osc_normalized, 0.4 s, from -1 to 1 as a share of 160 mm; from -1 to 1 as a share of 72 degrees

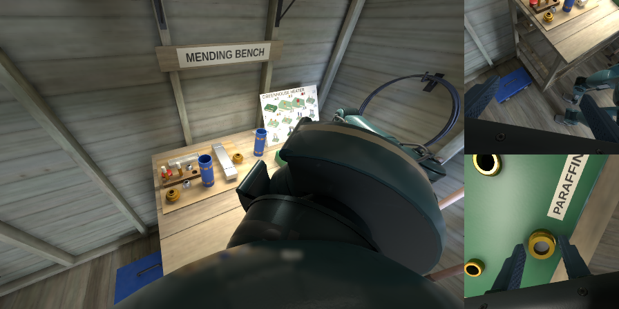R 4 -746 97, 0 1 -100, -99 11 0, 45. L 377 246 345, 16 -67 -73, -98 -20 -2, 110. Base. Head -57 41. Camera 75 -71 580, 41 -63 -66, -84 -54 0

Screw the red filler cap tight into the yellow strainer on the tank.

[0.246, 0.055, 0.196, 0.000, 0.000, 0.168, 0.17, 0.000, 0.000, 0.000, 0.000, 0.000, 0.000, -1.00, 0.000, 0.000, 0.000, 0.000, 0.000]
